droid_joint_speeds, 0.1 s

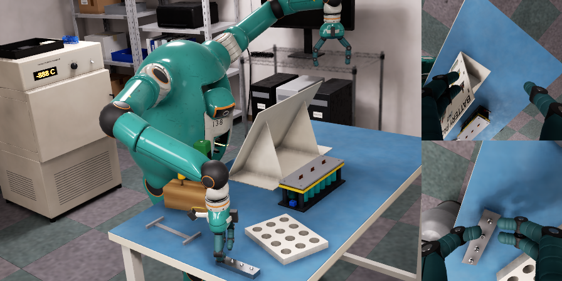R joints 57 88 -67 82 -77 68 76, 427 -513 32, -2 10 -99, -31 94 10, 21, tips 0 -22 130, 12 15 131, -12 16 131. L joints 121 99 -94 102 -67 98 51, 396 412 322, -1 -1 -100, 91 40 -1, 100, tips 0 59 145, 12 -58 147, -12 -58 147. Torso joints 473. Base. Camera 1057 -1516 793, -50 79 -35, 86 51 -8

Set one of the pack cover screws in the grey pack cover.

[0.00, 0.00, 0.00, 0.00, 0.00, 0.00, 0.00, 0.88, 0.000, 0.015, 0.001, 0.000, 0.000, 0.000, 0.000, 0.000, 0.000, 0.00, 0.00, 0.00, 0.00, 0.00, 0.00, 0.00, 0.21, 0.000, 0.000, 0.000, 0.000, 0.000, 0.000, 0.000, 0.000, 0.000, 0.000, 0.000, 0.000, 0.00]
